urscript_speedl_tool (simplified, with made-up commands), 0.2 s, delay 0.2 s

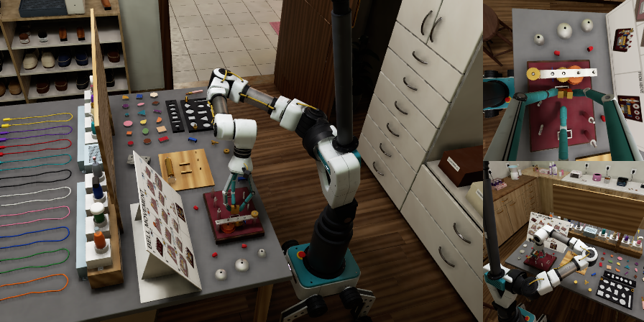R 44 1149 1029, -6 95 -31, -95 4 30, 34, tips 0 -18 202, 17 16 201, -26 15 199. Base. Camera 1228, 4 67 74, 100 -6 0

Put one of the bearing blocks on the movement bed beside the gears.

speedl(in_tool([0.000, 0.000, 0.000, 0.00, 0.00, 0.00]), a=5)
rq_move(227)
set_thumb([0.000, 0.000, 0.000])
set_index([0.000, 0.000, 0.000])
set_middle([0.000, 0.000, 0.000])
set_base([0.000, 0.000, 0.00])
